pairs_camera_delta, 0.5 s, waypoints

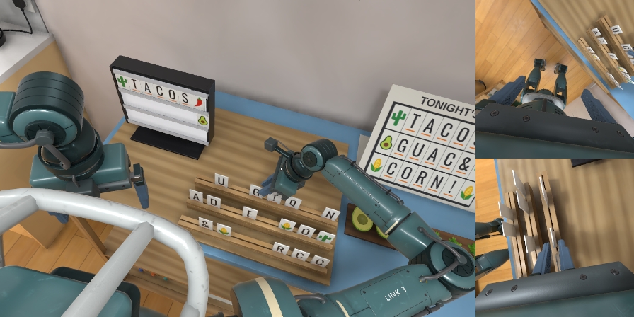R 73 79 843, -49 41 77, 30 -75 59, 16. L -208 75 494, -6 60 80, 97 -15 19, 110. Base. Camera 832, 7 -60 -80

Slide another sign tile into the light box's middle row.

R: rotation rx=+0.1 ry=-0.1 rz=+0.2 grip=-16 | L: position x=+1 y=-1 z=+0 rotation rx=+0.1 ry=+0.1 rz=+0.0 | base forward=+0 left=+0 turn_left=+0.0
